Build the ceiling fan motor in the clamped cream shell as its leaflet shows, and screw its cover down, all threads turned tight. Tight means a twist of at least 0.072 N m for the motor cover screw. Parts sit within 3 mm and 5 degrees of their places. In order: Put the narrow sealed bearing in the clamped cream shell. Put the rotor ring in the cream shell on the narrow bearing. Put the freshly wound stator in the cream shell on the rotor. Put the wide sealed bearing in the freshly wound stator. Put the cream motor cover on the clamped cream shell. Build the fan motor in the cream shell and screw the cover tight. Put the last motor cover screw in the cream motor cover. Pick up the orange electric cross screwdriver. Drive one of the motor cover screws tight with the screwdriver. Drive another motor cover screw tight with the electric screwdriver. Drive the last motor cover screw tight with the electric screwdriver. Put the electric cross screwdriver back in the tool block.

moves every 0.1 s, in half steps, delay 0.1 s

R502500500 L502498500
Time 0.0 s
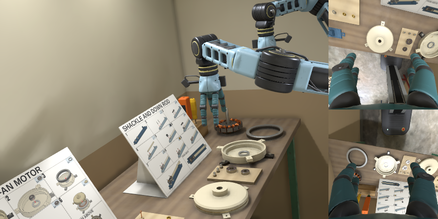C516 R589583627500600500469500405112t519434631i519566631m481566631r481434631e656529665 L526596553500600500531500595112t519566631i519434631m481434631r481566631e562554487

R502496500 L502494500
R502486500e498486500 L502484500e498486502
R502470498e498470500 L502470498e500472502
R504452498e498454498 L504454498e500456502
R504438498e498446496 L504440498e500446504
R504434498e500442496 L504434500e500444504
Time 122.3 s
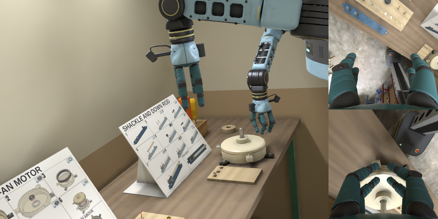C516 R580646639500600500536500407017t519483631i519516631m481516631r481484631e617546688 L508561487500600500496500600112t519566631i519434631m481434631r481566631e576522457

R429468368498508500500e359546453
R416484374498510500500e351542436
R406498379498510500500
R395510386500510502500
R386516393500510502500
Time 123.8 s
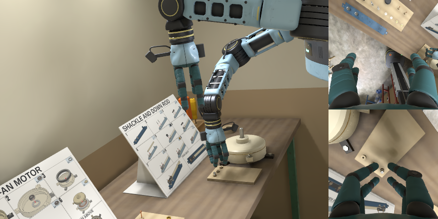C516 R526653590501600500521499402018t519483631i519517631m481517631r481483631e564566649 L507561486500600500497500600112t519566631i519434631m481434631r481566631e576522457

R502538504
R502526504
R502516504500500502500
hold
hold
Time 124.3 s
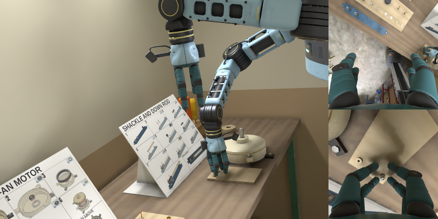C516 R526661590500600500521500402018t519483631i519517631m481517631r481483631e564569646 L507561486500600500496500600112t519566631i519434631m481434631r481566631e576522457

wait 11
R502500502
R500502504
hold
hold
hold
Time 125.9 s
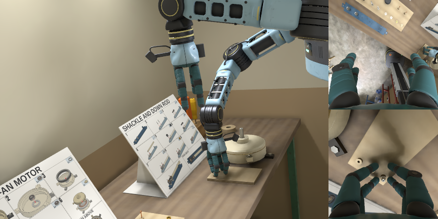C516 R526662591500600500521500402018t519483631i519517631m481517631r481483631e564570646 L507561486500600500496500600112t519566631i519434631m481434631r481566631e576522457

hold
Rt500506500i500495500m500494500r500504500
hold
Ri500495500m500495500r500504500
Rt500502499i500497499m500498499r500502500
Ri500499500m500499500r500502500
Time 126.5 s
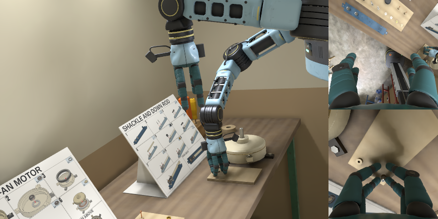C516 R526662591500600500521500402008t519489631i519512631m481512631r481487631e564570646 L507561486500600500496500600112t519566631i519434631m481434631r481566631e576522457

Ri500499500
hold
Rt500500501
Rr500501500
hold
R502496500
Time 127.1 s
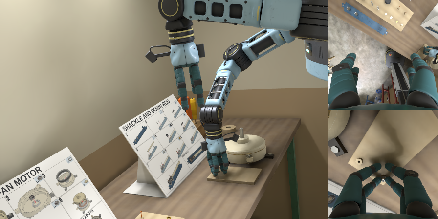C516 R526662591500600500521500402006t519489631i519511631m481512631r481488631e564570646 L507561486500600500496500600112t519566631i519434631m481434631r481566631e576522457

R504478500m500499499r500502500
R506458501
R515444504
R528444511
R555450521500498500500
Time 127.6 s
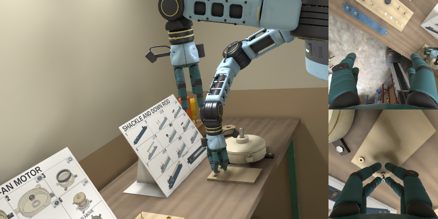C516 R527657591500600500521500402006t519489631i519511631m481512631r481488631e565567648 L507561486500600500496500600112t519566631i519434631m481434631r481566631e576522457

R583458534500494500500
R609462547500492500500m500498500e542470577
R620462559500492498500
R626464571500492498500
R625464579500492498500
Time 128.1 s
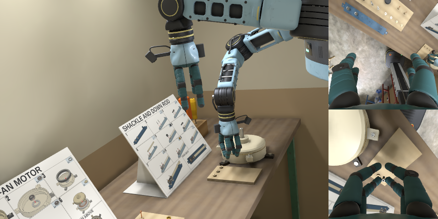C516 R542648597499600500524500403006t519489631i519511631m481512631r481489631e571562662 L507561486500600500497500600112t519566631i519434631m481434631r481566631e576522457

R620466588502490498500m500498499
R613468597502490498500
R604478606502490498500r500502499
R597490615500492498500
R588504622500492498500
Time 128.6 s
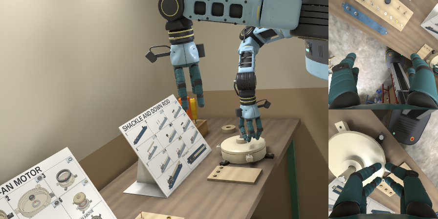C516 R565641614499600499530500405006t519489631i519511631m481511631r481488631e591555680 L507561487500600500496500600112t519566631i519434631m481434631r481566631e576522457

R578514625502492498500
R566520625502490498500
R555524618
R540530596502494500500
R527536569502496500500m500498499
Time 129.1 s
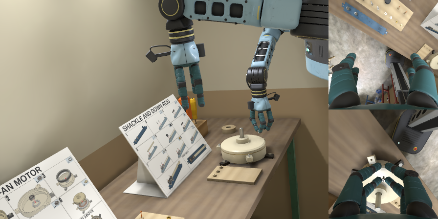C516 R580644638500600499536499407006t519489631i519511631m481512631r481489631e618544688 L508561487500600500496500600112t519566631i519434631m481434631r481566631e576522457

R515544540
R508548519
R503536508
hold
hold
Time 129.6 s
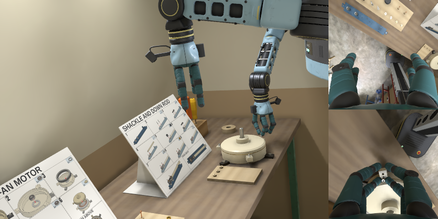C516 R583652648500600500537500407006t519489631i519511631m481511631r481489631e620544688 L507561487500600500497500600112t519566631i519434631m481434631r481566631e576522457

hold
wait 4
R502500498
hold
R502500498
Rm500497500
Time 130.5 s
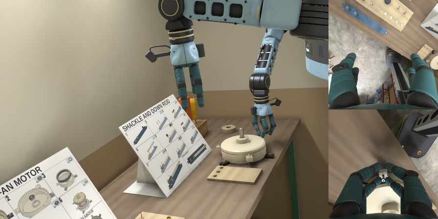C516 R583653647500600500537500407006t519489631i519511631m481511631r481489631e619544688 L507561487500600500497500600112t519566631i519434631m481434631r481566631e576522457

hold
hold
hold
hold
Rm500498499
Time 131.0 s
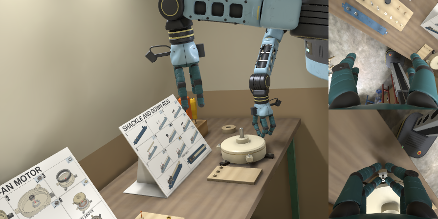C516 R583653647500600500537500407006t519489631i519511631m481511632r481489631e619544688 L507561487500600500496500600112t519566631i519434631m481434631r481566631e576522457

hold
hold
R502504498r500502499
R502510498
R502512498m500498499
R502512498m500498498
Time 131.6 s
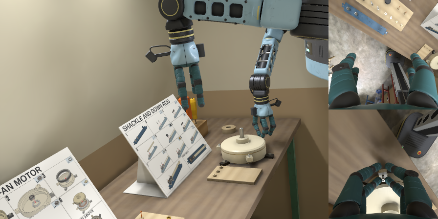C516 R583654647500600500537500407006t519489631i519511631m481511631r481489631e619545688 L507561487500600500496500600112t519566631i519434631m481434631r481566631e576522457

hold
hold
hold
R502500500
hold
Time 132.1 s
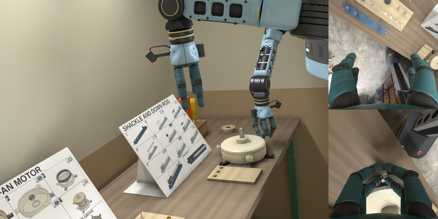C516 R583655647500600500537500407006t519489631i519511631m481511630r481488631e618545688 L507561487500600500497500600112t519566631i519434631m481434631r481566631e576522457

Rm500498500
Rt500495500i500505500m500503500r500498500
Rt500494500i500506500m500505500r500495500
Rm500506500r500494500
Rr500496500
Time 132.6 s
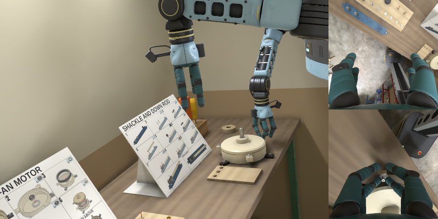C516 R583656647500600500537500407012t519486631i519514631m481513631r481487631e618545688 L507561487500600500496500600112t519566631i519434631m481434631r481566631e576522457

hold
hold
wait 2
R500480500t500490499i500510500m500510500r500490500
R498462502t500483499i500517500m500517500r500483500
R487444508e540478499
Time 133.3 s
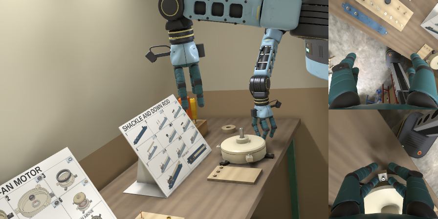C516 R583654647500600500537500407026t519479631i519521631m481521631r481479631e618545688 L507561487500600500496500600112t519566631i519434631m481434631r481566631e576522457

R474438515t500491500m500510500e540482501
R445434529
R422430540500502500500
R402426551500504500500
R390422558
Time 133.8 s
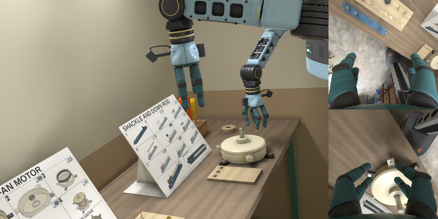C516 R574642652500600500537500407051t519466631i519534631m481534631r481466631e624542688 L508561487500600500496500600112t519566631i519434631m481434631r481566631e576522457

R387418561500504500500
R385416561
R384416559500504500500
R384416559500504502500
R384416559500504502500
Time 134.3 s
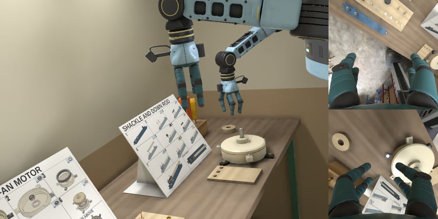C516 R551626665501600500534499406052t519466631i519534631m481534631r481466631e620542688 L507561487500600500497500600112t519566631i519434631m481434631r481566631e576522457

R386416559500504502500
R387418561500504502500
R388420558
R392434556502504502500
R398450553e403496468 Le498500502
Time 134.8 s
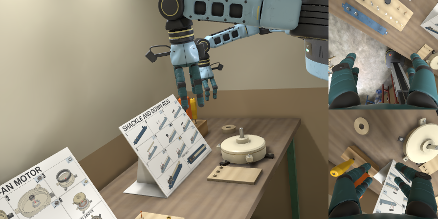C516 R528610677500600499532499405052t519466631i519534631m481534631r481466631e606543686 L507561487500600500497500600112t519566631i519434631m481434631r481566631e576522457

R398472553502504500500
R398490553502504502500
R413502547
R436506534
R464504521504502501500
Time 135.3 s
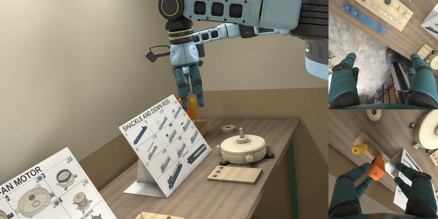C516 R509606688501600498530498405052t519466631i519534631m481534631r481466631e586544678 L507561487500600500496500600112t519566631i519434631m481434631r481566631e576522457

R485502510
hold
hold
hold
hold
hold
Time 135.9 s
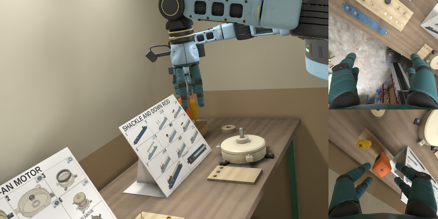C516 R505606690500600499529499404052t519466631i519534631m481534631r481466631e580544675 L507561487500600500496500600112t519566631i519434631m481434631r481566631e576522457

R502498498
hold
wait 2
R500514502t500505500i500495500m500495500r500505500
R498530502500502502500
R498548502t500505500i500495500m500495500r500505500
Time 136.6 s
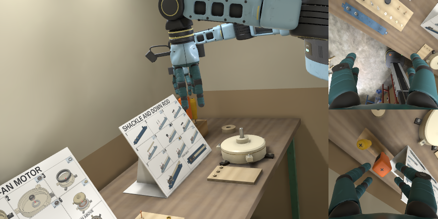C516 R505607690500600500529500404050t519467631i519533631m481534631r481467631e580544674 L507561487500600500496500600112t519566631i519434631m481434631r481566631e576522457

R500560502t500504499i500494499m500494499r500506499
R502566500t500511498i500482496m500482496r500518496
R502568500t500504499i500493499m500494499r500506499
R504558498t500498501i500503501m500503501r500497501
R504546500t500494502i500509502m500509502r500491502
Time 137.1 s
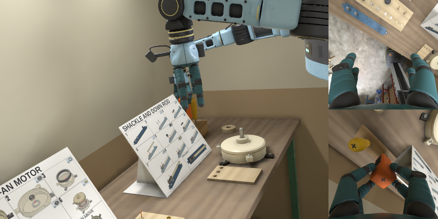C516 R504618691500600499528499404027t519478630i519520630m481520629r481480629e578549672 L507561487500600500497500600112t519566631i519434631m481434631r481566631e576522457

Ri500508501r500492501
R502512500t500498500i500503500r500497500
Rm500501500r500499500
hold
R504498498
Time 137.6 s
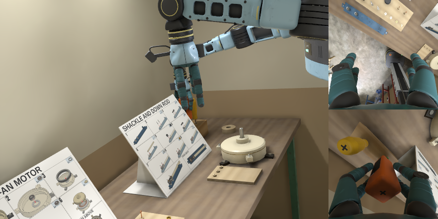C516 R504624691500600500528500404041t519472631i519528631m481528631r481472631e577552671 L507561487500600500497500600112t519566631i519434631m481434631r481566631e576522457

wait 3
R504498498
hold
R506496497
hold
hold
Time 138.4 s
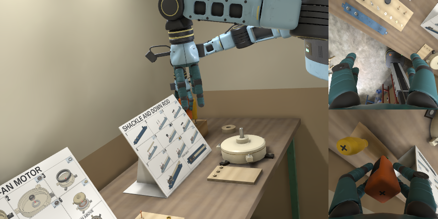C516 R504624691499600500528500404041t519472631i519528631m481528631r481471631e577552671 L507561487500600500497500600112t519566631i519434631m481434631r481566631e576522457

hold
Rt500506500i500494500m500494500r500506500
Rt500512500i500488500m500488500r500512500
Rt500503499i500495499m500495499r500504499
Rt500511496i500482494m500482494r500518494
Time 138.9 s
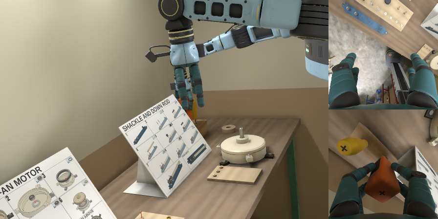C516 R505624691499600500528500404027t519479631i519522631m481522631r481478631e577551671 L507561487500600500496500600112t519566631i519434631m481434631r481566631e576522457

Rt500520491i500468485m500469485r500531485
Rt500524490i500465482m500466482r500535482
Rt500518493i500474487m500474487r500528487
Rm500475488
hold
Ri500474487
hold
